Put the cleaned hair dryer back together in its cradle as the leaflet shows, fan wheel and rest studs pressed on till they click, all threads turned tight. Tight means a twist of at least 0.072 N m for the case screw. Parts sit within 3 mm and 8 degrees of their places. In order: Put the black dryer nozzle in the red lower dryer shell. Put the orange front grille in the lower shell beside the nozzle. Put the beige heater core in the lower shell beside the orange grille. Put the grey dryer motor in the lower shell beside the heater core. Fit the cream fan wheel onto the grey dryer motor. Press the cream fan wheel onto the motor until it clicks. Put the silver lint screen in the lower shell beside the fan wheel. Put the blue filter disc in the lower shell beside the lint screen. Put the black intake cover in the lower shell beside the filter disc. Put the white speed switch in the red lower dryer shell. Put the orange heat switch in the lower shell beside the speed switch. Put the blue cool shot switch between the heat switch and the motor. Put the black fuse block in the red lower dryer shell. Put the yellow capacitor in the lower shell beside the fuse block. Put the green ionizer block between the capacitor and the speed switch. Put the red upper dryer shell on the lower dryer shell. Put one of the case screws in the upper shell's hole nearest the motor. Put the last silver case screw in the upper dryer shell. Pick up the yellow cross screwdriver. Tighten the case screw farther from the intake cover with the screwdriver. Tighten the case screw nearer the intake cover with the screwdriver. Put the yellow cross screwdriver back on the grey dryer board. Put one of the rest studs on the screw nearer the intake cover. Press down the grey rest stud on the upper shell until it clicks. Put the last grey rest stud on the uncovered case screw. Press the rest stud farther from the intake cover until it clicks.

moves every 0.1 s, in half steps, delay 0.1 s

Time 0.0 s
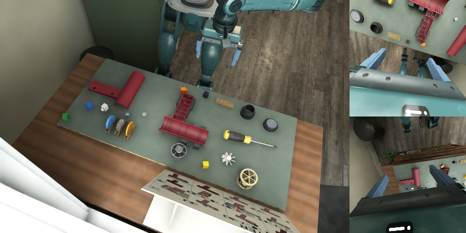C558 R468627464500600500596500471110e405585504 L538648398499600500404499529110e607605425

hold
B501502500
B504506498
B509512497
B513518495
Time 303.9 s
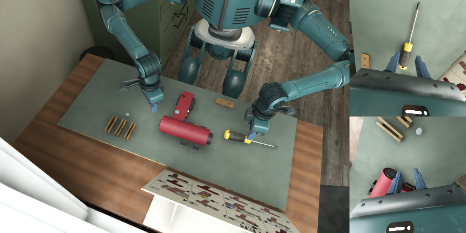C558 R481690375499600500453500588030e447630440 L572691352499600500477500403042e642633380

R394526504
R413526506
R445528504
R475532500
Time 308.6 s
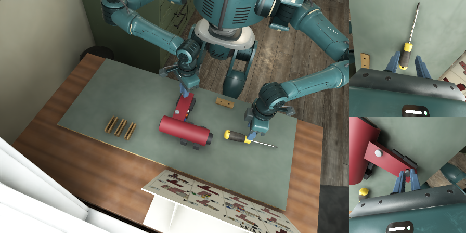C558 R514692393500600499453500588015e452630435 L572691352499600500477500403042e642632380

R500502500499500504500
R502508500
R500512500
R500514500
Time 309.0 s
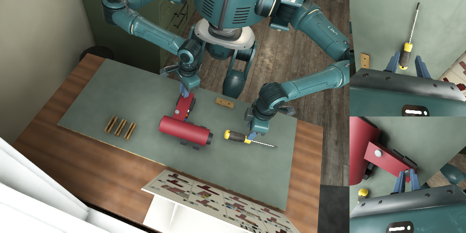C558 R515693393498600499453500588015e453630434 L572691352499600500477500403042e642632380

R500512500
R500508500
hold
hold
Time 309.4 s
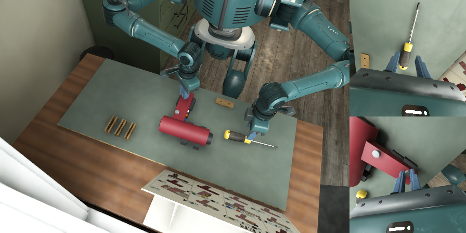C558 R515695393498600499453500588015e453631434 L572691352499600500477500403042e642632380

R500500500500500500510
R500500500500500500508
hold
hold
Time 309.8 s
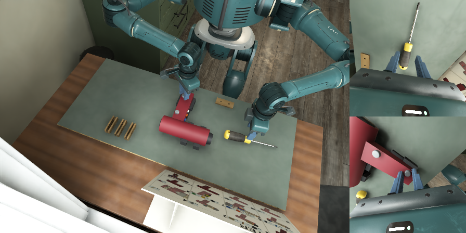C558 R515695393498600499453500588023e453631434 L572691352499600500477500403042e642632380

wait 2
R500490498500500498500
R500482498501500498477
R500484500501500498500
hold
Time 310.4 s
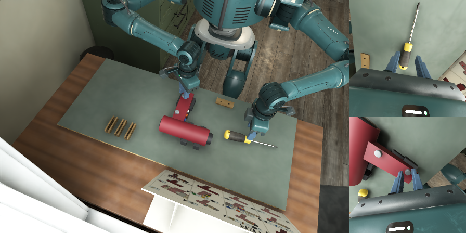C558 R514693393499600499453500588017e452630435 L572691352499600500477500403042e642632380

hold
hold
hold
R500502500
R500508500
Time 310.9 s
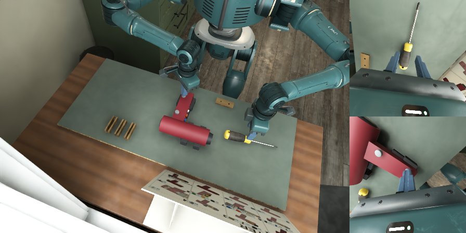C558 R515693393499600499453500588000e452630435 L572691352499600500477500403042e642632380

R500512500
R500508500
R500506500
hold
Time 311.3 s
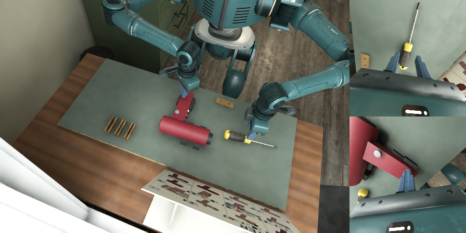C558 R515694393499600499453500588000e452631435 L572691352499600500477500403042e642632380

hold
R498512500
R498520500
R498526500
R500530500
hold
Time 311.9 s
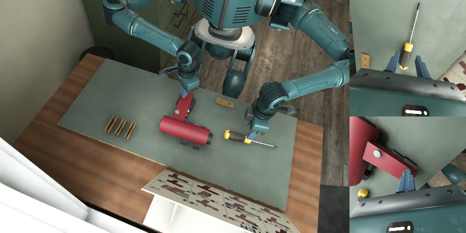C558 R515694393499600499453501588000e452631435 L572691352499600500477500403042e642632380

hold
R500516500 L507492496500500500538
R498498500 L517480494
R492468500 L530462488
R479438499500500500540 L540450488
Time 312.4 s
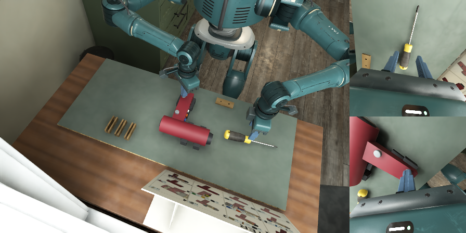C558 R515694393499600500453500588000e452631435 L574689351499600500477500403051e644632381

R443440496498500500540 L547444488
R408460495500500500540 L547448488
R387474494500500500540 L534458489
R383476493500500500540 L523470492
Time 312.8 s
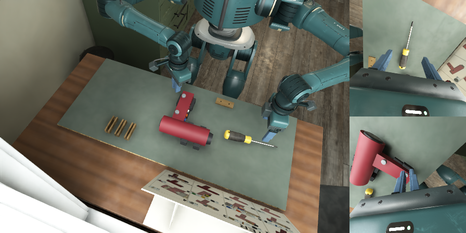C558 R503683392499600499453500588016e446626441 L583678349499600500477500403080e650628384

R385478494500500500540 L512486497
R387478494500500500540
R397480493500500500537
R412482496
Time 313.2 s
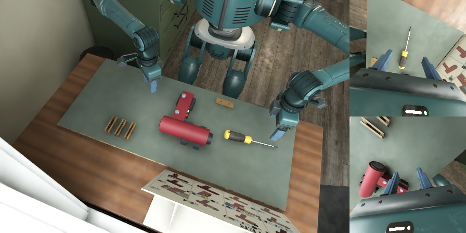C558 R479678391500600499453500588052e437626454 L586674348499600500477500403080e651627385

R433488496
R456492497
R477496498
hold
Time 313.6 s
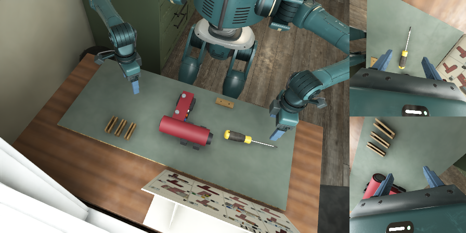C558 R464675390500600500453500588080e434626460 L586674348499600500477500403080e651627385

hold
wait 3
R502502500
hold
hold
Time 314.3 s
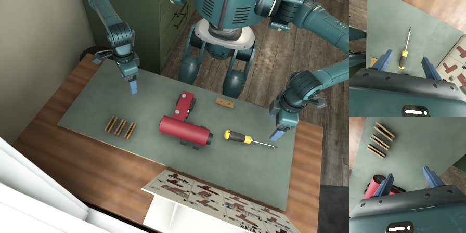C558 R463675390499600500453500588080e434626460 L586674348499600500477500403080e651627385

hold
hold
hold
hold
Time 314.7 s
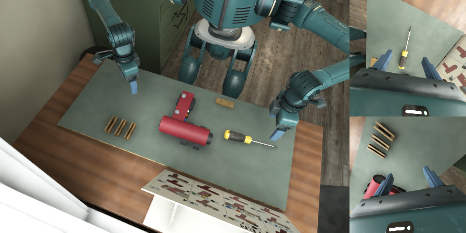C558 R463675390499600500453500588080e434626460 L586674348499600500477500403080e651627385

hold
hold
hold
hold
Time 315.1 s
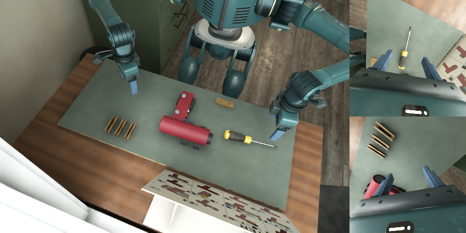C558 R463675390499600500453500588080e434626460 L586674348499600500477500403080e651627385

done
